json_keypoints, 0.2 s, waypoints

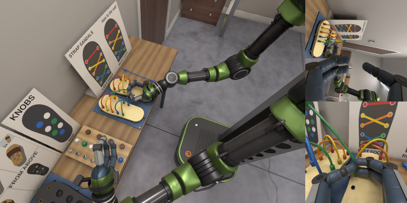R 634 115 875, 95 26 -17, 27 -96 10, 0, tips 0 -7 130, 12 6 131, -12 9 131. L 534 417 1086, 44 -89 -7, 12 -2 99, 26, tips 0 22 129, 12 -21 131, -12 -21 131. Base. Camera 359 503 1586, 16 -46 -87, -93 -37 3
{"right": {"points": [519.7, 84.1, 895.5, 631.2, 124.4, 874.2, 636.7, 105.3, 876.1], "thumb": [0.0, -7.2, 129.6], "index": [11.5, 6.1, 130.9], "middle": [-11.5, 8.6, 131.2]}, "left": {"points": [480.8, 523.9, 1094.1, 536.9, 416.4, 1108.9, 531.4, 417.1, 1063.0], "thumb": [0.0, 21.9, 129.2], "index": [11.5, -21.4, 130.9], "middle": [-11.5, -21.3, 130.6]}, "base": [0.0, 0.0, 0.000]}

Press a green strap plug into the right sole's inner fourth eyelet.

{"right": {"points": [518.8, 84.2, 888.9, 630.0, 124.6, 866.7, 635.5, 105.5, 868.6], "thumb": [0.0, -0.9, 125.2], "index": [11.5, -0.4, 127.4], "middle": [-11.5, 2.2, 128.4]}, "left": {"points": [481.5, 524.3, 1093.7, 537.7, 416.7, 1108.5, 532.1, 417.5, 1062.6], "thumb": [0.0, 22.8, 129.2], "index": [11.5, -21.4, 131.0], "middle": [-11.5, -21.3, 130.8]}, "base": [0.0, -0.1, 0.000]}
